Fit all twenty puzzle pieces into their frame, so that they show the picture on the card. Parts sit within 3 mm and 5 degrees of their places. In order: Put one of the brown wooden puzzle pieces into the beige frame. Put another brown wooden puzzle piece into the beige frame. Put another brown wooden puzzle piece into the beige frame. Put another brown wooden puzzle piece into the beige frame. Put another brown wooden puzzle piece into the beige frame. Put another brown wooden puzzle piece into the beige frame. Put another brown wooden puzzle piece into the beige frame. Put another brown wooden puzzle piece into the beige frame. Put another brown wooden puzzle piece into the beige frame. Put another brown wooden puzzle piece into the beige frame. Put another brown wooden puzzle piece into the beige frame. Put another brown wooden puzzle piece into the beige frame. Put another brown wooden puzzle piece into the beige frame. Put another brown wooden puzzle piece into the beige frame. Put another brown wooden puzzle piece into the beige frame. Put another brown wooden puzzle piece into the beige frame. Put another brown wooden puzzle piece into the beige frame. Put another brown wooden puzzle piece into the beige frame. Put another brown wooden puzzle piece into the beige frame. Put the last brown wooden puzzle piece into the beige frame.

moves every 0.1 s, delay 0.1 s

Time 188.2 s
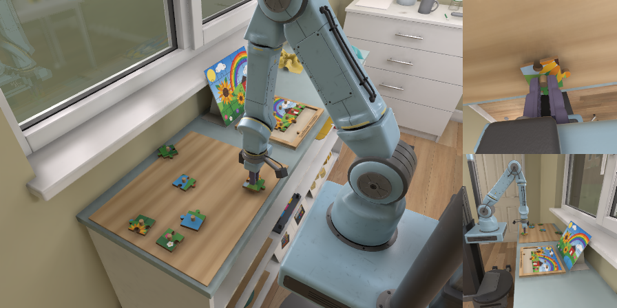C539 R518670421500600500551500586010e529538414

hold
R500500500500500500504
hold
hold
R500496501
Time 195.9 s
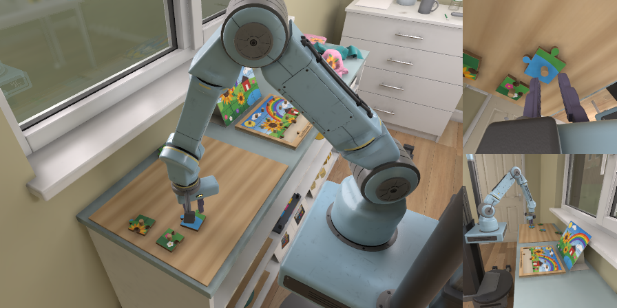C539 R475668389500600500593500537025e511544378

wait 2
R500502500
R500504500
R500507500
R500509500
R499509500
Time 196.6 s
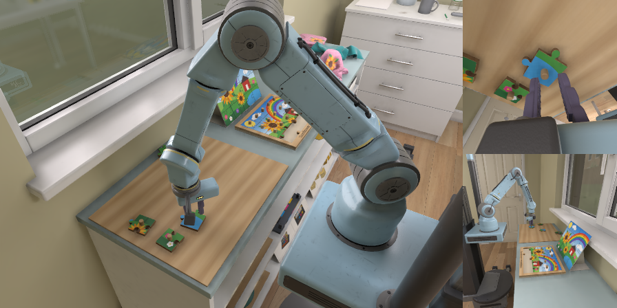C539 R475670389500600500593500537025e509545379

R499509500
R500507500
R500504500500500500483
R501502500
R502501500
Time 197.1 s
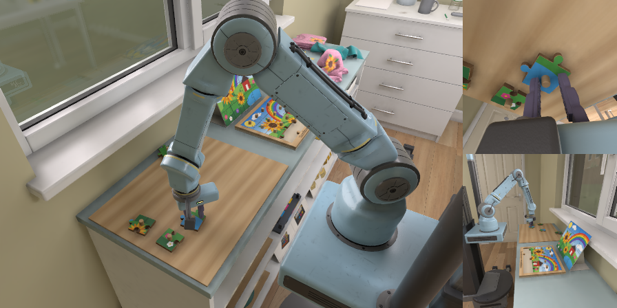C539 R474673389500600500593500537025e507548379

R502499501
hold
R500496500
R500493500
R500492500
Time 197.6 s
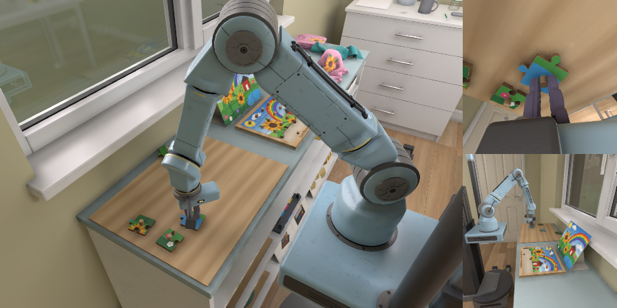C539 R475672389500600500593500537011e507547380

R500493500500500500496
R500495500
R500498500
hold
hold
R500496500
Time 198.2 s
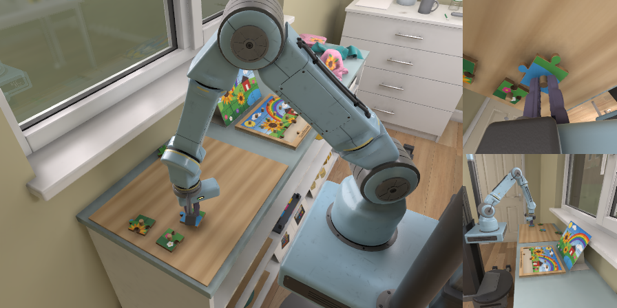C539 R475670389500600500593500537010e509545379

R502492502500499500500
R507487509500497500500
R513485517500495500500
R521485528500492500500
R528488537500490500500
